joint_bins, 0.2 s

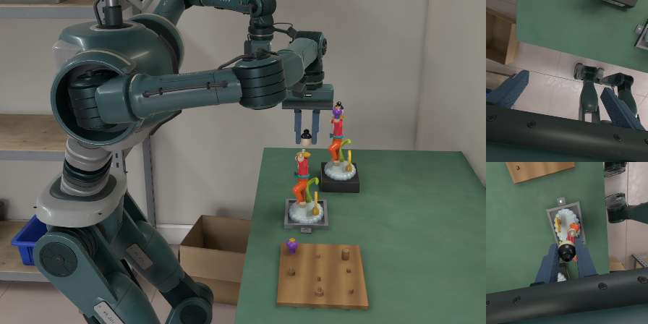R joints 99 11 -92 87 -81 91 -13, 442 19 211, -1 -1 -100, -100 1 1, 24. L joints -7 109 18 126 -69 87 -140, 325 343 252, 0 0 -100, 0 -100 0, 110. Torso joints 371. Base. Camera 413 -1366 702, -8 93 -37, 100 8 -1

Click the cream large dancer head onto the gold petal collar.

125 113 127 116 126 126 131 4 128 128 128 128 128 128 128 255 128 128 128 128
